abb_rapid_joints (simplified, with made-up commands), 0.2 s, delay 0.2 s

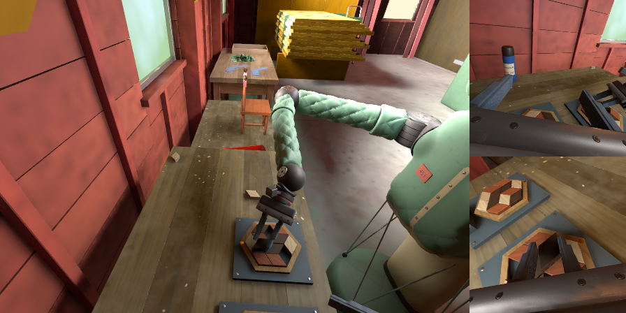R joints 95 29 -99 114 -126 39 49, 747 160 64, 45 66 -60, 82 -57 0, 34. L joints 4 69 16 126 -99 34 -5, 699 444 239, 85 -51 -11, -52 -84 -12, 110. Torso joints 517. Base. Camera 857 552 657, -4 -81 -59, -100 3 3
T_ROB_R: MoveAbsJ [95.5,28.7,-98.6,113.7,-126.2,39.4,49.5], v10, fine, tool0;
T_ROB_R: g_MoveTo 33.6;
T_ROB_L: MoveAbsJ [4.2,69.1,15.8,126.0,-98.9,34.2,-5.2], v10, fine, tool0;
T_ROB_L: g_MoveTo 110.0;
Set_torso [516.6];
Set_base [0.0,0.0,0.0];

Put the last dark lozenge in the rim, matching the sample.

T_ROB_R: MoveAbsJ [95.1,28.6,-98.6,113.6,-126.7,39.5,49.6], v20, fine, tool0;
T_ROB_R: g_MoveTo 29.6;
